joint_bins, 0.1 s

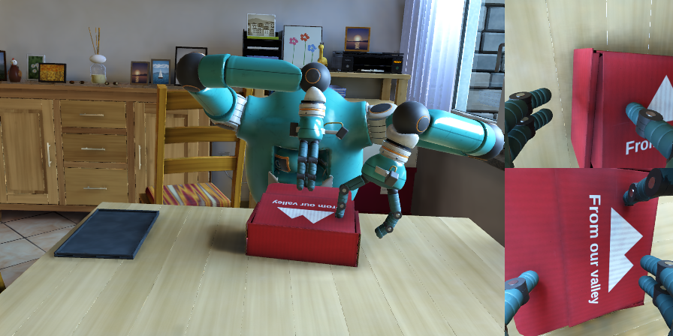R joints 143 42 -84 96 -80 87 -96, 506 31 139, 22 -1 -98, 98 1 22, 103, tips 0 -60 145, 12 59 147, -12 59 147. L joints 104 68 -53 95 -80 85 -38, 572 153 81, 6 -34 -94, -1 -94 34, 75, tips 0 47 145, 12 -45 146, -12 -45 146. Torso joints 311. Base. Camera 1553 61 422, -96 -14 -24, -15 99 3

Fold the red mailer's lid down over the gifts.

124 135 130 133 137 130 125 209 128 128 128 128 128 128 128 128 128 128 128 128 128 128 128 128 151 128 128 128 128 128 128 128 128 128 128 128 128 128
